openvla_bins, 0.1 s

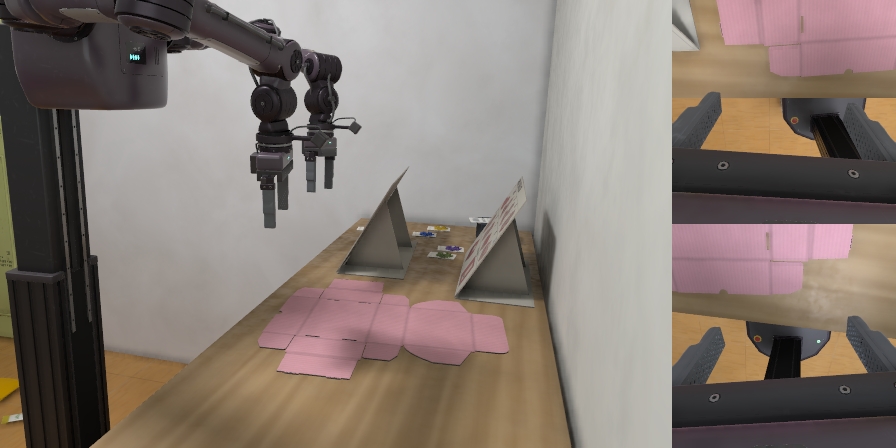R -114 -23 1082, -1 95 31, -11 31 -95, 110. L -39 -95 1403, -2 99 14, -33 13 -94, 110. Base. Camera 503, 2 -97 -23

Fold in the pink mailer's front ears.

128 128 128 128 128 128 255 126 128 129 128 124 129 255 128 128 128
